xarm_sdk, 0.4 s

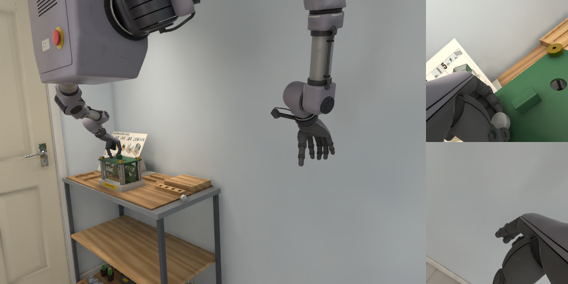R 487 -387 268, 0 0 -100, 100 0 0, 96, tips 15 -12 123, 26 105 124, 5 106 125, -16 106 122, -40 102 103. L 424 721 177, 0 0 -100, -100 0 0, 22, tips 15 -28 124, 22 -65 125, 5 -65 125, -12 -41 57, -27 -38 52. Base. Camera -334 -715 453, 74 66 -14, 66 -75 -4
right.set_servo_cartesian([486.9, -386.8, 268.3, -180.0, 0.0, 90.0])
right.set_gripper_position(850)
right.move_thumb(15.0, -12.1, 123.1)
right.move_index(25.9, 105.4, 124.4)
right.move_middle(5.0, 106.3, 125.3)
right.move_ring(-16.1, 106.2, 121.7)
right.move_little(-39.7, 102.0, 103.2)
left.set_servo_cartesian([423.6, 720.7, 177.0, 179.8, 0.2, -90.1])
left.set_gripper_position(191)
left.move_thumb(15.1, -28.4, 124.2)
left.move_index(22.1, -64.9, 124.8)
left.move_middle(5.0, -65.1, 125.4)
left.move_ring(-11.6, -41.5, 56.7)
left.move_little(-27.4, -38.4, 51.9)
base.move(0.0, 0.0, 0.0)

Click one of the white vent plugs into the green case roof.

right.set_servo_cartesian([487.2, -386.5, 268.1, -180.0, 0.0, 90.0])
left.set_servo_cartesian([424.6, 714.7, 194.7, 179.8, 0.2, -90.1])
left.set_gripper_position(210)
left.move_thumb(15.1, -27.2, 124.2)
left.move_index(22.1, -65.9, 124.8)
left.move_middle(5.0, -66.1, 125.4)
left.move_ring(-11.4, -40.9, 57.3)
left.move_little(-27.4, -38.4, 52.9)
base.move(0.0, 0.2, 0.0)
